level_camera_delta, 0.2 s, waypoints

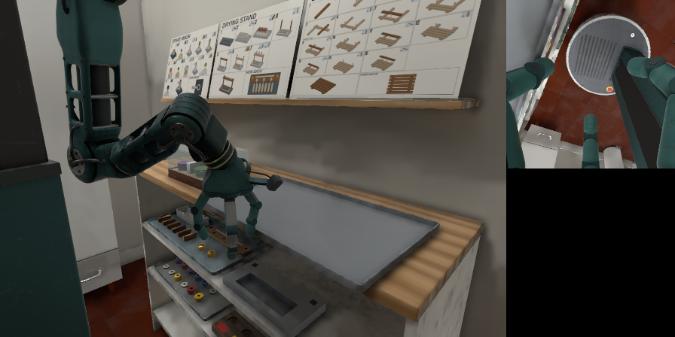R -50 269 501, 0 100 0, -77 0 -64, 88, tips 0 -52 152, 45 26 152, -46 27 152. Camera 287, 0 25 97, 100 1 0

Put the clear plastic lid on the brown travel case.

R521500517500500500502t500498500i500500500m500500501
